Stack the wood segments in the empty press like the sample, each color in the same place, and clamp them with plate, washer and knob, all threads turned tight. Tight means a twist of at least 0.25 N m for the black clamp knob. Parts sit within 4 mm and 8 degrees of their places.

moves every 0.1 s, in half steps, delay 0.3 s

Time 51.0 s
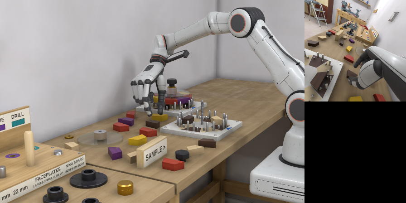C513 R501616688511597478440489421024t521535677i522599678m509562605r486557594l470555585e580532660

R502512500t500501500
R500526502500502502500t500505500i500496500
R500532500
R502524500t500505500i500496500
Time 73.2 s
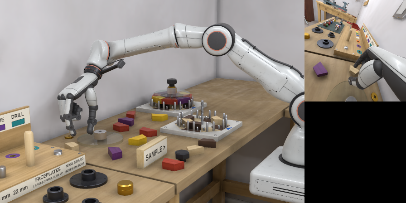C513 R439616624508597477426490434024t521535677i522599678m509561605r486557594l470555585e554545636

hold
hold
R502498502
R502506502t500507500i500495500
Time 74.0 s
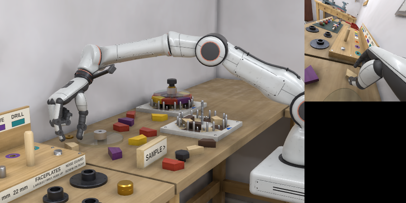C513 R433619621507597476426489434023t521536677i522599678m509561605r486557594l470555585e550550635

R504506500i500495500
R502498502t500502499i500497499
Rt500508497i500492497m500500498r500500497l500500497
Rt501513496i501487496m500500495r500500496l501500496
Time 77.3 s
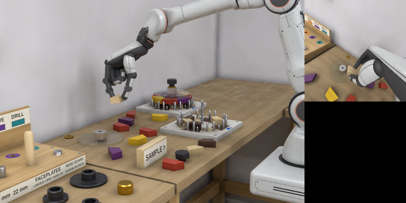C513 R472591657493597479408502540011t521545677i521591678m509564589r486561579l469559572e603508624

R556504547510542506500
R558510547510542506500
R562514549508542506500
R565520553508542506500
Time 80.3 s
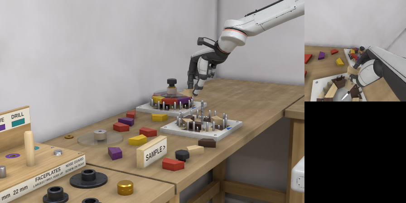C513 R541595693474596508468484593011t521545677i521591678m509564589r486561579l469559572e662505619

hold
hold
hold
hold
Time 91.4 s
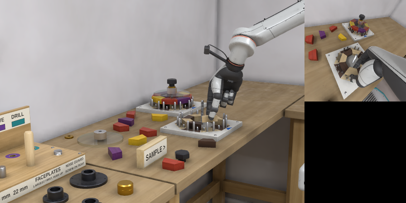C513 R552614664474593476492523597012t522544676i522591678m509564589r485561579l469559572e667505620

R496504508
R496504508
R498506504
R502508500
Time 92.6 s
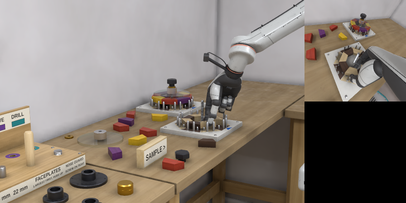C513 R551619665473594478491520598011t523545676i522591678m509564589r485561579l469559572e664505621

Rt499511497i502487497
R504502498t500505499i501495499
R504500496t500499500i500501500
R504498494t500498500
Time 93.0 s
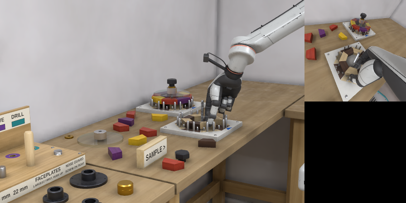C513 R551619665473594478491520597011t523545677i522591678m509564589r485561579l469559572e664505621

R504496492t499497500i500501499
Rt498496500i500501499
Rt498495500
Rt497494501
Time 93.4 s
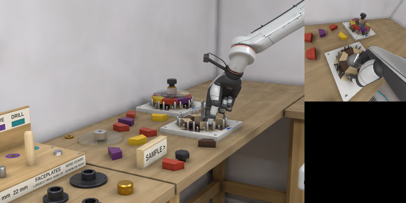C513 R551619664473594478491520598012t524546676i522594678m509564589r485561579l469559572e664505621

Rt497493501
Rt496489501i500501500m500500501r501500501l500500501
R502494500t495484501i500504500m500499507r501499502l499499502
R502488504t495482501m500499508r501497509l500497507
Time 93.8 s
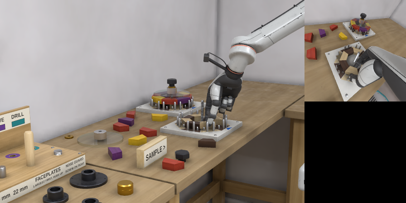C513 R551619664473594478491520598013t525546676i521596678m509564589r485561579l469559572e664505621

R502478502t495482501i500502500m500499508r500498506l501496507
R502468498t495483501i500499500m500500508r500496506l501498508
R501460482500502500500m500500504r499499507l501500505
R498460464502508500500t500499501m500500503l501501504
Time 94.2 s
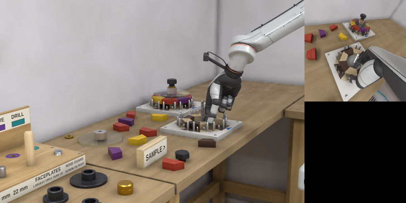C513 R551618665473594478491520598019t523540675i521599678m509563594r486560582l468558574e665505620

R495472436504518502500t502508500m499500503
R492484408506528502500t503510500r500500502l501500502
R489502392508538500500t502507500m500500503
R487518386510542500500m500500503
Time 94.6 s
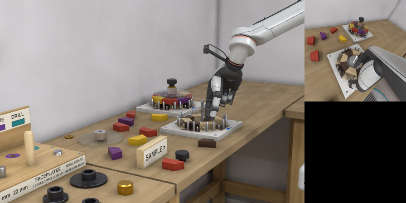C513 R551611661473594480494520598035t519524677i522599678m509563601r486557592l469556583e668506620

R487532398508536500500
R490536418504528500500
R495532446500518500500
R499524470498508500500
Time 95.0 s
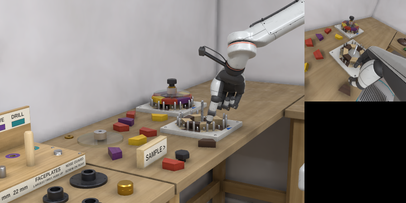C513 R549610640468595495520512597025t521534677i522599678m509562604r486557594l470556585e662505620

R499514488
R500504496
hold
hold
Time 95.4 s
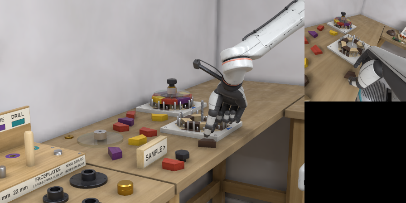C513 R547617627468595503535509593024t521535677i522599678m509562605r486557594l470556585e650507617

R500514502500500498500t500502500
R500528502500502498500t500505500i500497501
R500530502t500505500
R502524502t500505500i500495500
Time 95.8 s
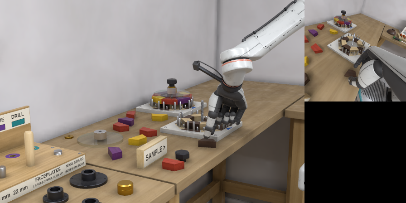C513 R547618627468595502535510593024t521535677i522599678m509562605r486557594l470556585e649507617

R502512500t500505500i500493500
R504504500t500505500i500493500
Rt500505500i500494500
R502498502t500502499i500496499
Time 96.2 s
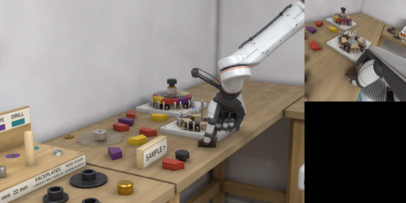C513 R547624627469595502536510593018t522540677i522596679m509562605r486557594l470556585e646507616

Rt500508497i501491497m500500497r500500497l500500498
Rt501514496i502485496m500499495r500500496l501500496
Rt501516496i502485496r500500496
Ri502485496m500500495r500500496l501501496
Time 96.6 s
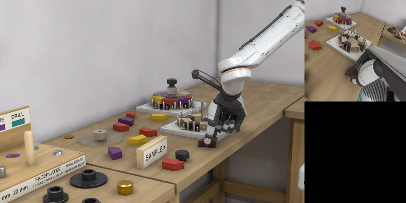C513 R547624627469595502535510593013t522543677i522592679m509562606r486557594l470556585e645507616

R502498504m500500495r500500496l501501496
R506488510r500500496
R513476519498496500500m500500496r500501496l500501497
R528460541496490498500m500500496r500501496l500501497
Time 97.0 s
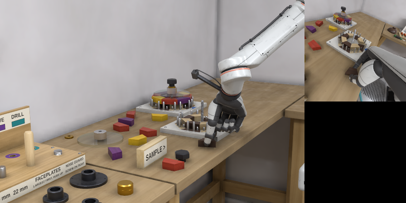C513 R547624627469595502535510593011t522544676i522590678m509562600r486557589l470556581e645507616

R543450566496482498500
R556444587494474494500m500500496r500501496l500501497
R563446595490472492500
R561452595490470490500m500501497r499502498l500501498
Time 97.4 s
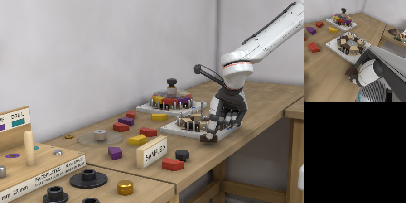C513 R550620631469595500532511594011t522544677i522590678m509562595r486557584l470558576e652506618

R556460587490470490500
R550466584490470490500m500502498r499502499
R548470580492472492500
R546476576492474494500
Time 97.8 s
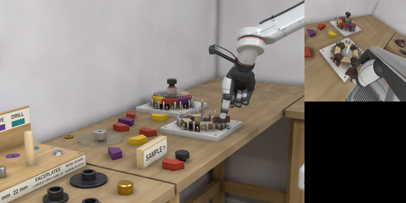C513 R562609650475596486512517598011t522544677i522590678m509562591r486558581l469559573e676506620

R545480572492474496500
R545480572494472500500
R545480572496472502500
R545482572498474502500
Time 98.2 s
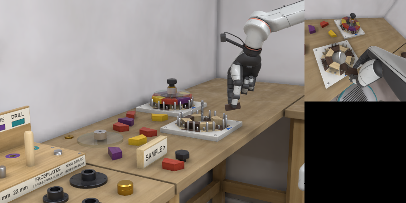C513 R573602667485595473491526596012t522544677i522590678m509564589r486560580l469559573e682508612

R545484572498474504500
R547486572500472506500
R549488574502472506500
R552490578502472508500
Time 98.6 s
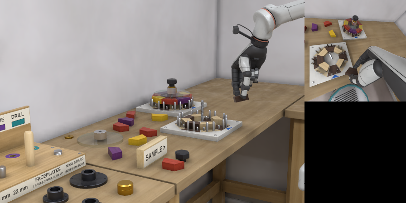C513 R583598683491593465471531591012t522544677i522590678m509564589r486560580l469559573e678508608

R554494580502472510500
R558496587504470508500
R563500595504470508500
R562502593504474506500
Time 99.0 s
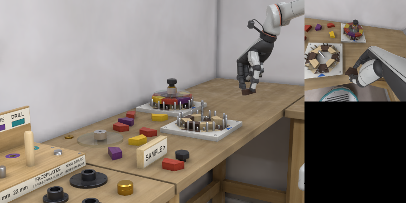C513 R593595700493593463451529582012t522544677i522590678m509564589r486560580l469559573e669506611

R556504581504478504500
R539502556502484500500
R524502535500492498500
R511500516
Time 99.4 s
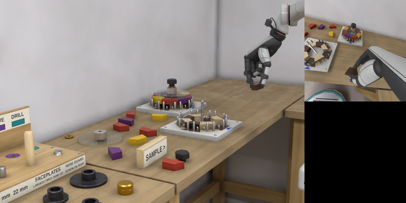C513 R606595720495593464433524570012t522544677i522590678m509564589r486560580l469559573e662506626

R504500502502498500500
hold
hold
hold
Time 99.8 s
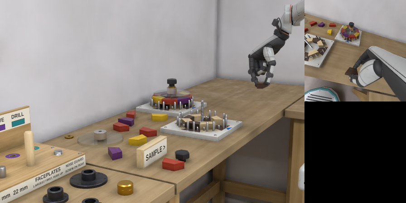C513 R613596729498593463428524565012t522544677i522590678m509564589r486560580l469559573e661507635

hold
hold
R498500498
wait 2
R500498498
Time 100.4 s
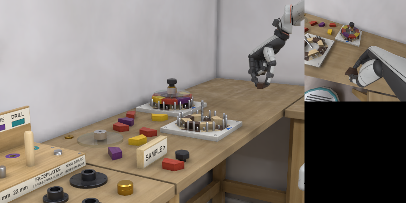C513 R613596729498593464427523565012t522544677i522590678m509564589r486560580l469559573e661507635

hold
B501503500
B502511500
B504522500
B506534500
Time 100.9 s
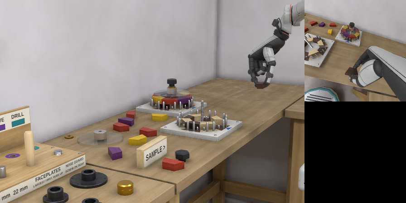C513 R612596729498593464427523564012t522544677i522590678m509564589r486560580l469559573e661507635

B508543500
B510551500
B511557500
B511562500
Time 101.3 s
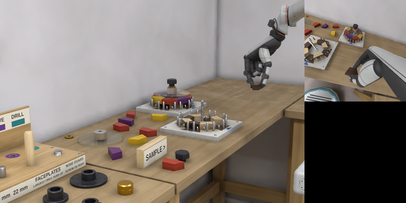C513 R605596721498593464427523564012t522544677i522590678m509564589r486560580l469559573e655507628

B512564501
B512564501
B511560500
B510556500
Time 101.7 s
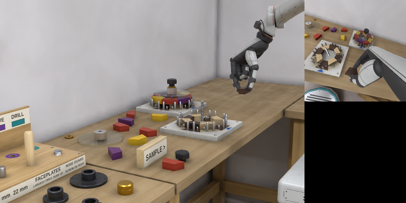C513 R587596701498593464427523564012t522544677i522590678m509564589r486560580l469559573e638507610

B510550500
B508541500
B506532500
B503521500
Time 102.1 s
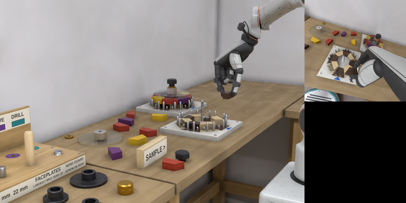C513 R569596681498593464427523564012t522544677i522590678m509564589r486560580l469559573e620507590

B502510500
hold
hold
hold
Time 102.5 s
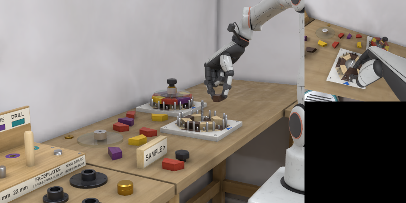C513 R560596672498593464427523564012t522544677i522590678m509564589r486560580l469559573e610507579

hold
R500514498
R500532496
R498556494
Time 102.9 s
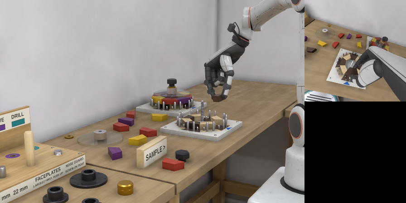C513 R560596673498593464427523564012t522544677i522590678m509564589r486560580l469559573e609507579

R496570494
R498564496
R500542498502502500500
R502518498
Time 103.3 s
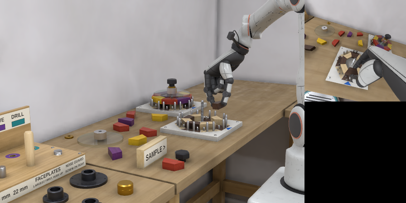C513 R560605672498593464427524564012t522544677i522590678m509564589r486560580l469559573e609507580

hold
hold
hold
hold
